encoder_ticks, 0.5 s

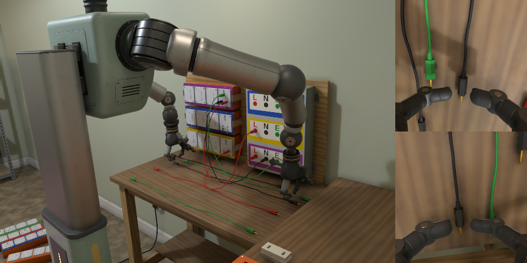R joints 66 43 -100 70 -54 -9 116, 561 -343 31, 8 1 -100, 100 0 8, 20, tips 0 -20 129, 23 102 129, 0 18 131, -23 103 129. L joints 74 38 -115 75 -50 -7 128, 559 301 32, 8 1 -100, -100 0 -8, 21, tips 0 20 129, 23 -102 129, 0 -18 131, -23 -102 129. Torso joints 892. Base. Camera -456 -908 626, 67 69 -28, 70 -71 -6
2796,2543,910,2847,1429,1942,3364,20,0,-20,129,23,102,129,0,18,131,-23,103,129,2887,2482,743,2896,1483,1970,3501,21,0,20,129,23,-102,129,0,-18,131,-23,-102,129,892,0,0,2048

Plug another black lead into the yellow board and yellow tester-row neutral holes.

2767,2516,908,2799,1457,1947,3352,20,0,-20,129,23,102,129,0,18,131,-23,103,129,2853,2456,741,2843,1510,1977,3489,21,0,19,129,23,-102,129,0,-19,131,-23,-102,129,893,0,0,2048
